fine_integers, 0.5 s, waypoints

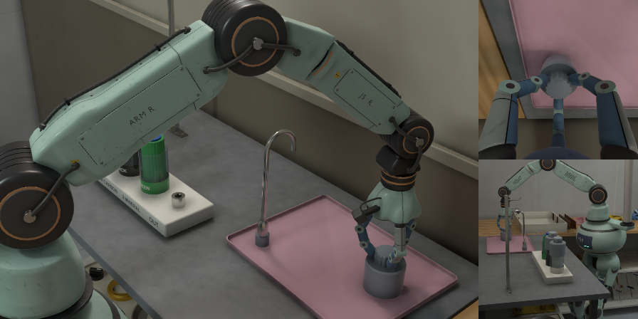R 445 -404 904, -1 0 -100, 82 57 -1, 38, tips 0 -26 146, 24 14 146, -23 14 146. Base. Camera -549 -625 1647, 77 41 -49, 48 -88 0
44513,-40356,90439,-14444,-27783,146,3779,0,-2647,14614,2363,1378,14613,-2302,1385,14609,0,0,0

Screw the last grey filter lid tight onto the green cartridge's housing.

44056,-39456,94806,-14445,-27784,147,2279,0,-1093,14001,469,270,13717,-426,164,13716,12,-6,0
